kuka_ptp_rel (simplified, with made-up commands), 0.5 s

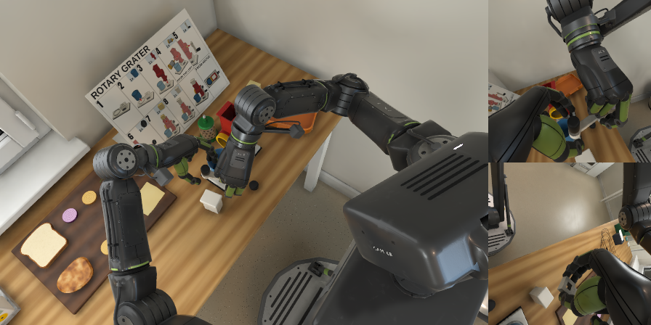R joints 60 32 -50 116 84 -89 -49, 400 -55 240, 34 0 -94, -42 90 -15, 20, tips 15 32 124, 24 68 125, 6 67 125, -10 42 56, -22 42 51. L joints 67 15 -48 77 98 -89 -24, 462 -25 275, -34 -14 -93, -9 99 -12, 47, tips 15 -16 124, 24 -78 126, 6 -77 125, -10 -41 65, -22 -40 58. Torso joints 431. Base. Camera 132 189 1003, 32 -34 -88, -80 -59 -6

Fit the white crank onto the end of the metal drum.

R: PTP_REL {A1 -0.02, A2 0.03, A3 0.01, A4 -0.02, A5 0.01, A6 -0.01, A7 -0.05}
R: GRIP(5.3)
L: PTP_REL {A1 2.76, A2 0.00, A3 2.70, A4 -2.74, A5 2.05, A6 -1.00, A7 3.17}
L: GRIP(80.4)
L: SET_thumb({thumb_x -0.1, thumb_y 16.7, thumb_z 0.1})
L: SET_index({index_x 0.1, index_y -16.3, index_z 0.8})
L: SET_middle({middle_x 0.0, middle_y -16.8, middle_z 0.0})
L: SET_ring({ring_x 0.0, ring_y 1.0, ring_z -0.4})
